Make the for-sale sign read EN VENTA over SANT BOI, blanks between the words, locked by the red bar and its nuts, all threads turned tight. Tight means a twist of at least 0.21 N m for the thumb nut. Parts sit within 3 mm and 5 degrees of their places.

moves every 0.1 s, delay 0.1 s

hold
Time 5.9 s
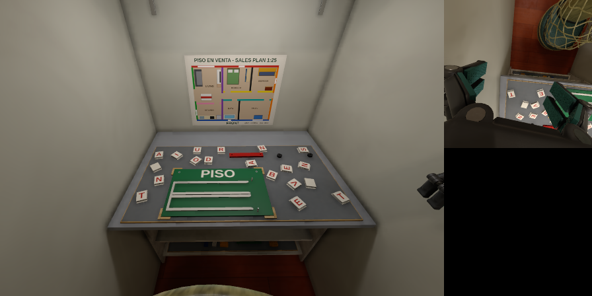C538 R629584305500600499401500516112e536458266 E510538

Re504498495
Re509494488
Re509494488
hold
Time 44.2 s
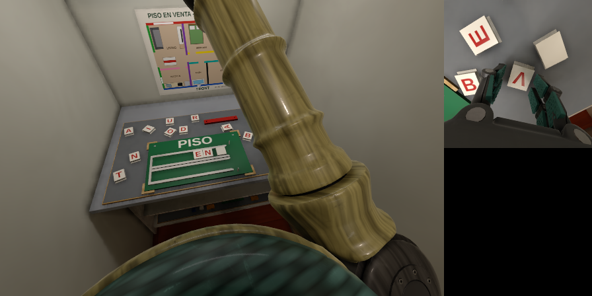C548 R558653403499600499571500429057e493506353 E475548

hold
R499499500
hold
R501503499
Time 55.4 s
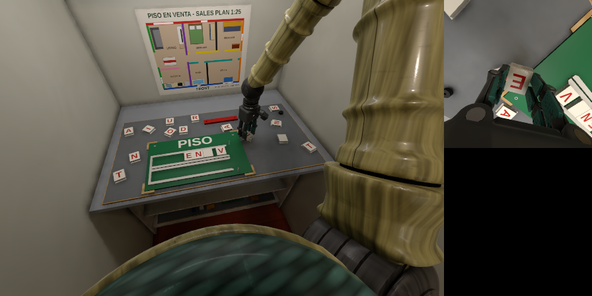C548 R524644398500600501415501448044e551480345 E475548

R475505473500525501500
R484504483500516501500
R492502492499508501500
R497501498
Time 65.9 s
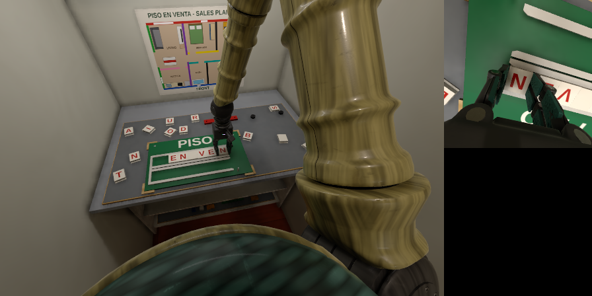C548 R497653384500600500402500478044e521483344 E475548

R496500499500500500507
R499500500500500500500
hold
hold
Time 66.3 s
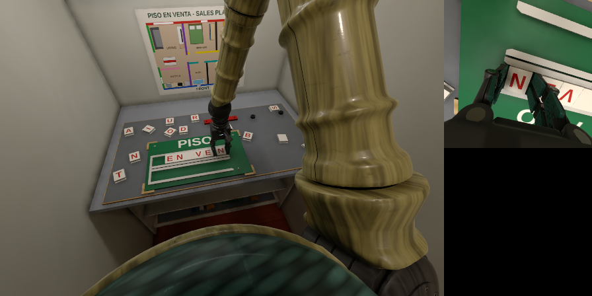C548 R496653383500600500402500479051e521483344 E475548

hold
R500494500
R499489499
R497483498
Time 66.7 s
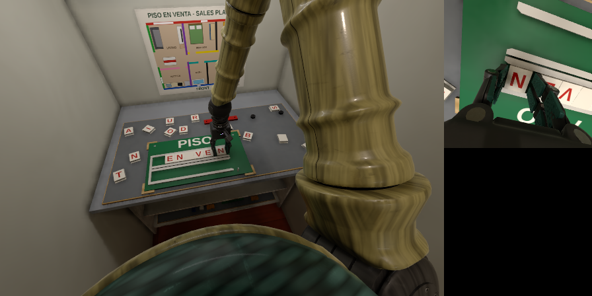C548 R496651383500600500402500479051e522481343 E475548

R493481497500499500506
R482484494
R469489490500498500500
R455495486500496499500
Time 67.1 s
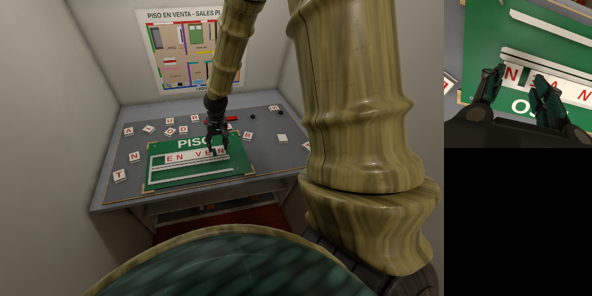C548 R489644381500600500403500477057e519477337 E475548

R445498484500495500500
R440500482500495500500e465505490
R440500481500496500500
R440501481500496500500
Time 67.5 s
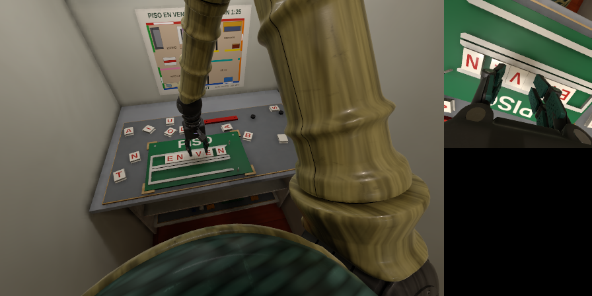C548 R464644373501600500405501470057e502479331 E475548

R439500481500495501500
R438500481499495501500
R439500482499495501500
R439500482500495501500
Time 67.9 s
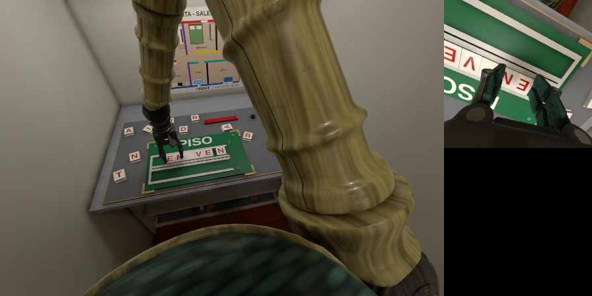C548 R438644365501600500407500463057e487483325 E475548

R439501481500495501500
R439502480500495501500e471515492
R439504481500495500500e477519501
R441509483500495500500e483525513
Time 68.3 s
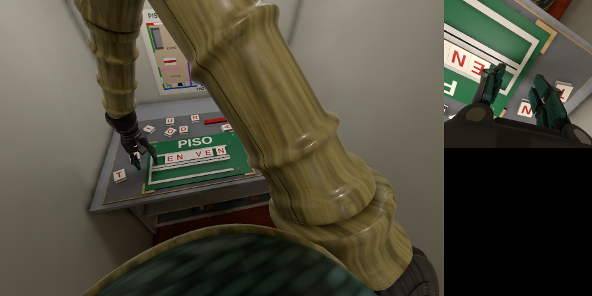C548 R412645356501600500410501456057e474490321 E475548

R443513484500495501500e488530523
R452515486500496501500e490531524
R463514489500497501500e492528521
R478511493e496520516
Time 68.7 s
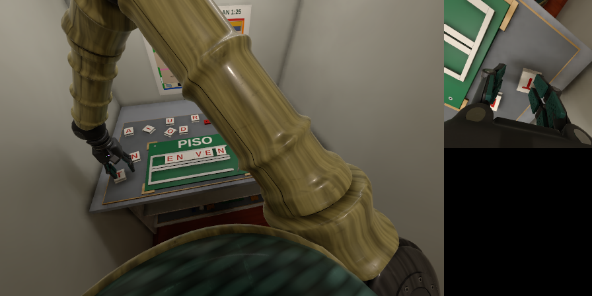C548 R391650350501600500413501451057e468503330 E475548

R489508497e499512510
Re501505505
hold
hold
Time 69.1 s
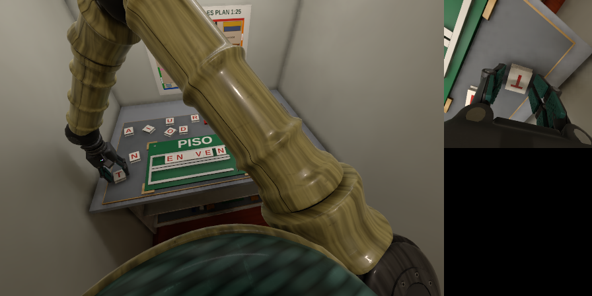C548 R388652349500600500413500451057e468506332 E475548

hold
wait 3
R501501500
hold
hold
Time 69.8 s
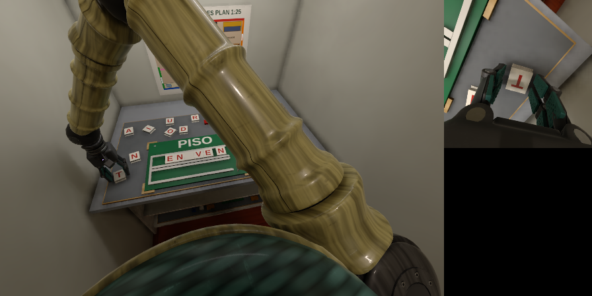C548 R388653349500600500413500451057e468506333 E475548

hold
R498500500
R497501501
R497503501
R499505501
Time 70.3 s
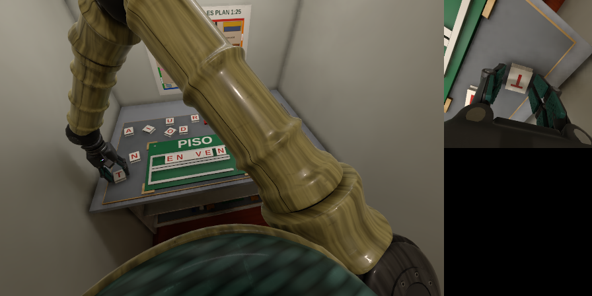C548 R387653349500600500413500451057e467507333 E475548

R500504500
R500502500500500500483
R500501499
hold
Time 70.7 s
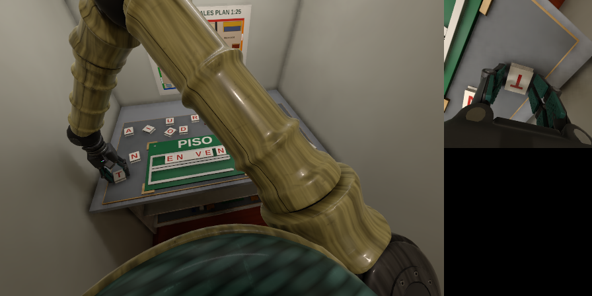C548 R387655350500600500413500451045e467508333 E475548

hold
R500499500
R500495500
R500489500
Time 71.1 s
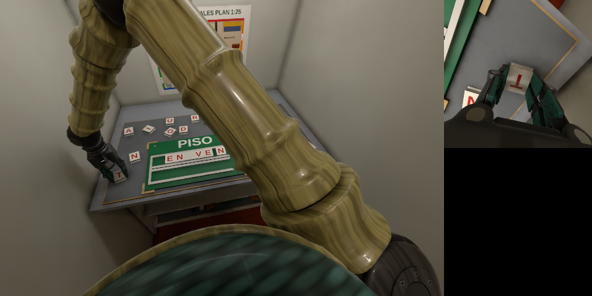C548 R387654349500600500413500451044e467507333 E475548

R503482501
R508477502500501500500
R520478505500502500500e521480502
R533483509500502500500e527479505
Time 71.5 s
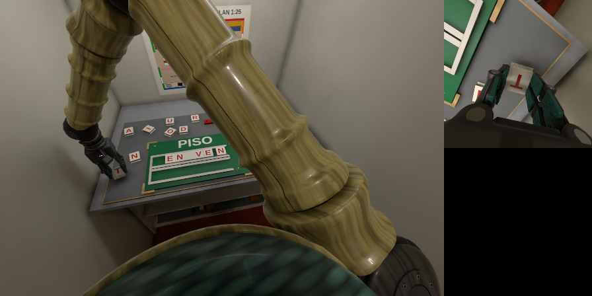C548 R391646351500600500412500452044e473500332 E475548

R546491514500503500500e532479508
R556496517500504500500e535480510
R562499518500504500500e537481510
R564500518500504499500e537483510
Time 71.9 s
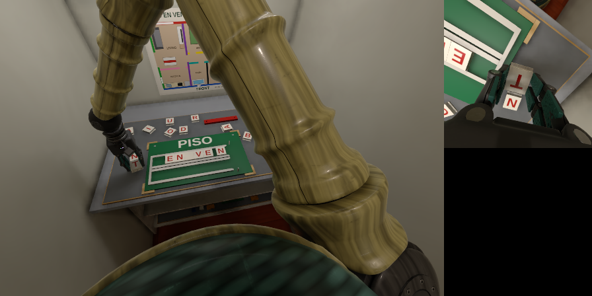C548 R414643358499600500410499457044e488492336 E475548

R564500518500504499500
R563499518500505499500
R563499518500505499500
R564499518500504499500e542490509
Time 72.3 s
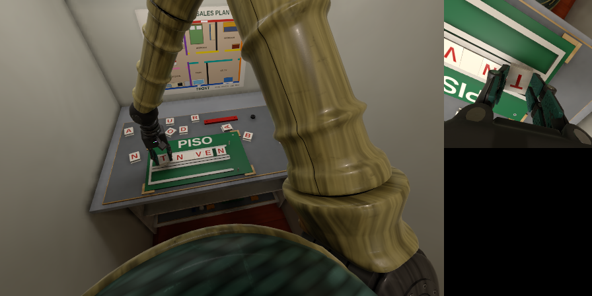C548 R441643366499600500407499463044e504485340 E475548

R564500518500504499500
R564500518500504499500
R563499518500504499500
R562499518500504499500
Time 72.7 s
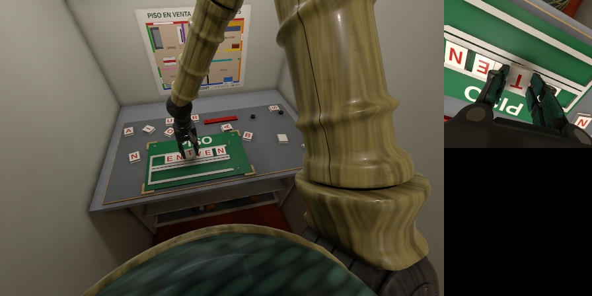C548 R469643374500600500405500468044e523481343 E475548

R563500518500505500500e547496506
R564500518500505500500e549498505
R562501518500504499500e546499503
R559502517500503499500
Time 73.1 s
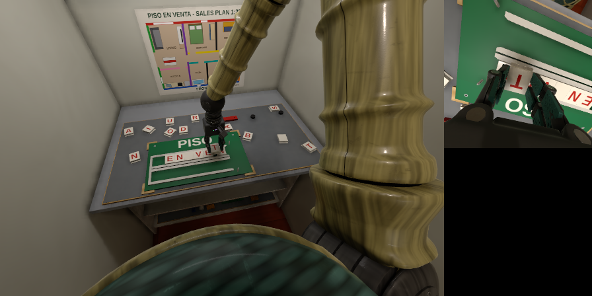C548 R496644382499600500403499475044e544480345 E475548

R549503515500503499500
R538504512500503499500
R523504507
R511502504
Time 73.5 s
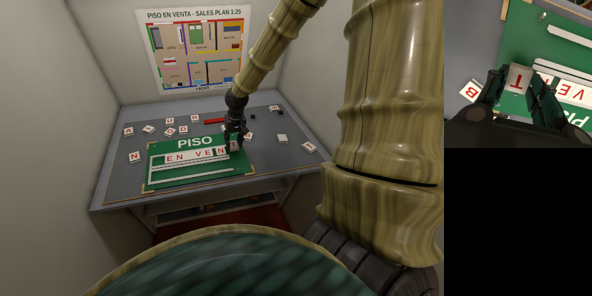C548 R513645387499600499402499478044e556482346 E475548

hold
hold
hold
hold
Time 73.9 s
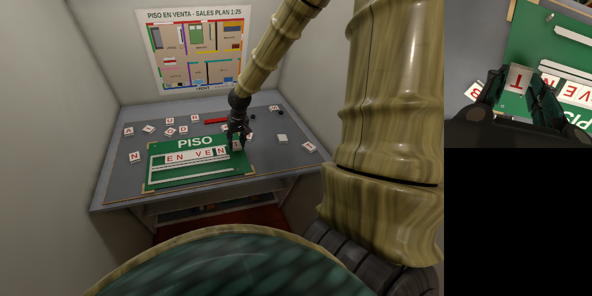C548 R514646387500600500402500478044e556482346 E475548

hold
hold
R499500500
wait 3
R499505499
R498510499500501499500
R497514500
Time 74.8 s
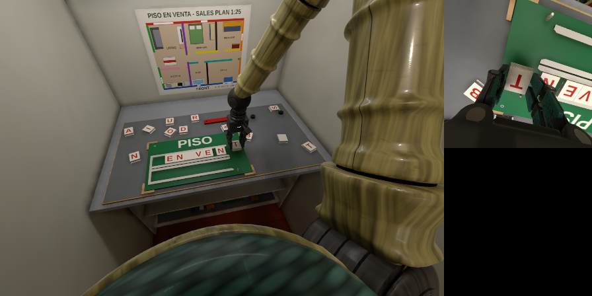C548 R514647387500600500402500478044e553483348 E475548

R497514500
R498511499
R497508499
R494504499
